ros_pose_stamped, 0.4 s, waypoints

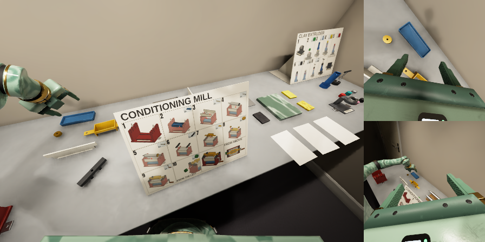R 396 -63 524, 45 85 -29, 87 -34 35, 110. L 547 475 145, 48 20 -85, 75 -59 29, 80. Base. Head 0 50. Camera 178 0 486, 64 0 -77, 0 -100 0
right_pose: {position: {x: 0.3961, y: -0.0635, z: 0.5237}, orientation: {x: -0.599, y: -0.536, z: -0.557, w: 0.208}}
right_gripper: {position: 0.1100}
left_pose: {position: {x: 0.5474, y: 0.4751, z: 0.1448}, orientation: {x: 0.850, y: 0.452, z: 0.271, w: 0.024}}
left_gripper: {position: 0.0800}
base: {forward: 0.0000, left: 0.0000, turn_left: 0.000}
head: {pan: 0.001, tilt: 0.872}

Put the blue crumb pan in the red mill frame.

right_pose: {position: {x: 0.3963, y: -0.0636, z: 0.5234}, orientation: {x: -0.599, y: -0.536, z: -0.557, w: 0.208}}
left_pose: {position: {x: 0.5674, y: 0.5080, z: 0.1249}, orientation: {x: 0.730, y: 0.658, z: 0.175, w: -0.053}}
base: {forward: 0.0001, left: 0.0002, turn_left: 0.000}
head: {pan: 0.001, tilt: 0.871}
